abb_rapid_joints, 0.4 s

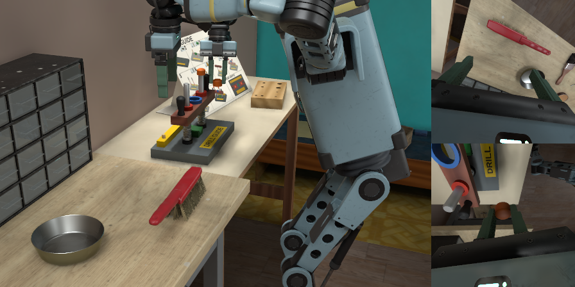R joints 119 35 -88 129 98 -76 3, 344 -56 264, 0 27 -96, -100 0 0, 28. L joints 9 123 22 101 123 -91 21, 408 438 404, 0 0 -100, 0 100 0, 110. Torso joints 455. Base. Camera 181 1633 786, 9 -91 -40, -99 -10 0
T_ROB_R: MoveAbsJ [118.8,35.3,-88.2,128.7,98.3,-75.5,3.5], vmax, fine, tool0;
T_ROB_R: g_MoveTo 28.0;
T_ROB_L: MoveAbsJ [8.6,122.6,22.2,101.2,122.8,-90.8,21.5], vmax, fine, tool0;
T_ROB_L: g_MoveTo 110.0;
Set_torso [455.2];
Set_base [0.0,0.0,0.0];

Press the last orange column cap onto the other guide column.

T_ROB_R: MoveAbsJ [117.3,33.7,-85.9,108.0,107.1,-83.4,-38.7], vmax, fine, tool0;
T_ROB_R: g_MoveTo 0.0;
T_ROB_L: MoveAbsJ [8.7,122.6,22.2,101.2,122.8,-90.9,21.5], vmax, fine, tool0;
Set_base [-0.1,-0.1,0.0];
